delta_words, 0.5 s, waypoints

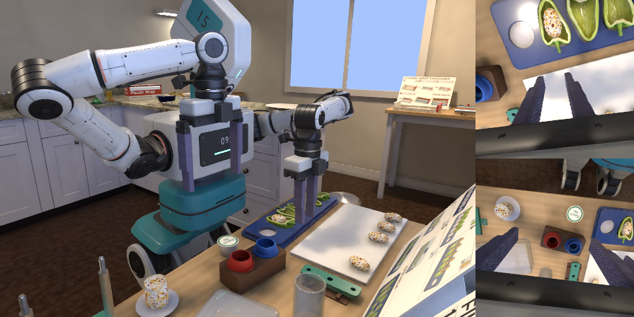R -54 235 638, 0 100 0, 67 0 74, 128. L 174 388 751, 2 100 -2, 72 0 69, 36. Base. Camera 466, 0 29 96, 100 1 0

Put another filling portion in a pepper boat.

R right 0 tipaway 0 L right 73 down 2 near 93 tipaway 4 cw 5 tipleft 4 B500500500
